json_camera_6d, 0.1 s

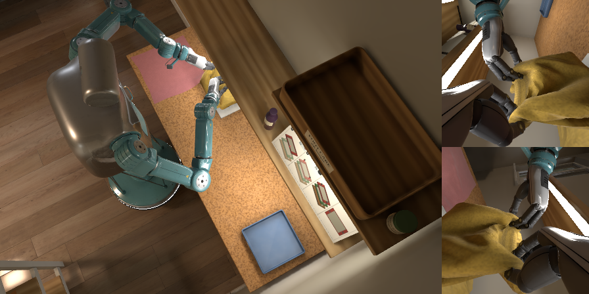R 21 -270 1658, 60 -13 79, -18 -98 -2, 2, tips 17 43 122, 23 60 126, 4 59 125. L -43 -379 1693, 62 -10 78, -70 -51 50, 2, tips 15 -43 121, 20 -61 125, 5 -60 125. Base. Camera 1698, -1 -30 -95
{"right": {"position": [0.021, -0.270, 1.658], "rotation": [-0.780, 0.133, 0.612, -0.182, -0.983, -0.018], "gripper": 0.002, "thumb": [0.017, 0.043, 0.122], "index": [0.023, 0.060, 0.126], "middle": [0.004, 0.059, 0.125]}, "left": {"position": [-0.043, -0.379, 1.693], "rotation": [-0.348, 0.856, 0.382, -0.704, -0.508, 0.496], "gripper": 0.002, "thumb": [0.015, -0.043, 0.121], "index": [0.020, -0.061, 0.125], "middle": [0.005, -0.060, 0.125]}, "base": [0.000, 0.000, 0.000]}

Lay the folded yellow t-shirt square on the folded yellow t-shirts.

{"right": {"position": [0.032, -0.275, 1.665], "rotation": [-0.745, 0.133, 0.654, -0.208, -0.977, -0.038], "gripper": 0.000, "thumb": [0.019, 0.062, 0.113], "index": [0.020, 0.041, 0.118], "middle": [0.004, 0.048, 0.120]}, "left": {"position": [-0.034, -0.384, 1.700], "rotation": [-0.312, 0.852, 0.420, -0.694, -0.506, 0.511], "gripper": 0.000, "thumb": [0.018, -0.061, 0.113], "index": [0.020, -0.044, 0.119], "middle": [0.004, -0.052, 0.121]}, "base": [0.000, 0.000, 0.000]}
